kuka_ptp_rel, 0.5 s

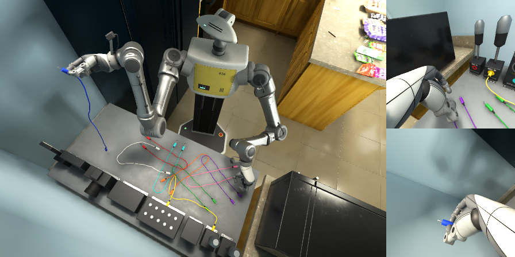R joints 77 13 26 122 -64 -101 89, 474 -501 730, 87 -48 5, -43 -82 -37, 0, tips 18 42 121, 19 65 122, 7 49 68, -11 46 60. L joints 21 37 -36 124 5 -97 100, 600 241 166, 26 -27 -93, -71 -70 0, 10, tips 17 -32 122, 18 -70 124, 7 -47 80, -11 -43 71. Torso joints 827. Base. Camera 866 -6 1229, -47 -5 -88, -18 98 4

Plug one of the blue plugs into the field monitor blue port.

R: PTP_REL {A1 16.29, A2 3.74, A3 -1.01, A4 -11.27, A5 1.59, A6 6.37, A7 0.84}
L: PTP_REL {A1 0.08, A2 0.01, A3 0.06, A4 0.03, A5 0.09, A6 -0.10, A7 -0.03}
L: GRIP(9.3)
SET_torso({t1 -0.9})
